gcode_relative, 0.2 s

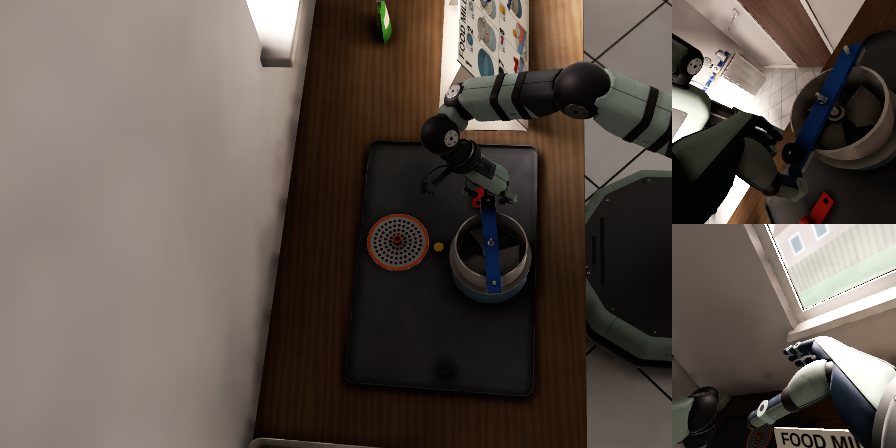R 554 -109 1154, 14 97 -20, 99 -12 8, 81, tips 13 -10 103, 18 89 104, 3 90 105, -11 90 102. L 484 200 928, 1 2 -100, 97 -23 0, 25, tips 14 -13 90, 13 -65 91, 5 -36 62, -8 -34 55. Base. Camera 494 952 2463, 16 -40 -90, -99 -11 -13

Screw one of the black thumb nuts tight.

T2 G91 G1 X1.3 Y-0.8 Z-0.2 A0.0 B-0.4 C22.2 S25.2
